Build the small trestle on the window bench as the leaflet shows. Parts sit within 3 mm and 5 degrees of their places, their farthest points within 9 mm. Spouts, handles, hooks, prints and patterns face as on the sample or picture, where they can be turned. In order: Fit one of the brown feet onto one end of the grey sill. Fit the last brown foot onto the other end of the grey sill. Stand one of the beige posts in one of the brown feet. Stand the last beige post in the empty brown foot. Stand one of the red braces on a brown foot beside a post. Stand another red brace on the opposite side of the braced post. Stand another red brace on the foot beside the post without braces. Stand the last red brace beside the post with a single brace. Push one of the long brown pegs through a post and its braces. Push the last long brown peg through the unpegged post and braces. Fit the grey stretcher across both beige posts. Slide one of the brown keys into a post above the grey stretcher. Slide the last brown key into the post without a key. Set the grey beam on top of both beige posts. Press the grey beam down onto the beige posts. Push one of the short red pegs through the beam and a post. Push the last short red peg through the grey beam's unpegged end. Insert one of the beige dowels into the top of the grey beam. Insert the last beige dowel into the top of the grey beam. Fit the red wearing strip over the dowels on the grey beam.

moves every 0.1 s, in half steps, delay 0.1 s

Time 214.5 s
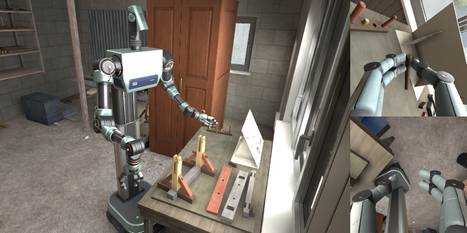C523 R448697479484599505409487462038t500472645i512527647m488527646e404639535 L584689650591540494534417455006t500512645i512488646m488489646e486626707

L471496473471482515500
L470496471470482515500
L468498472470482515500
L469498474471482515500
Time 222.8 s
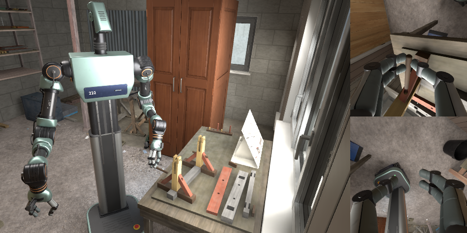C523 R362697433487599511401488495038t500472645i512527647m488527646e340639501 L477695519492584446548551572006t500512645i512489646m488489646e453636624

hold
hold
hold
L504496496
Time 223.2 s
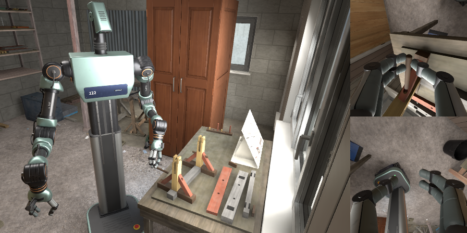C523 R362697433487599510401488495038t500472645i512527647m488527646e340639501 L477695519492584446548551572006t500512645i512489646m488489646e453636624

L509494492501500499500
L509496492
L507498493
L507500496500498500500
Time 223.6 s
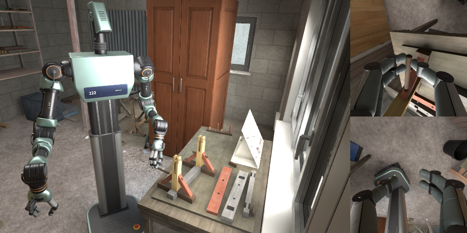C523 R362697433487599511401487495038t500472645i512527647m488527646e340639501 L479694517493584447548550572006t500512645i512489646m488489646e454637622

L506500497
L507500496
L507500496
L509498495
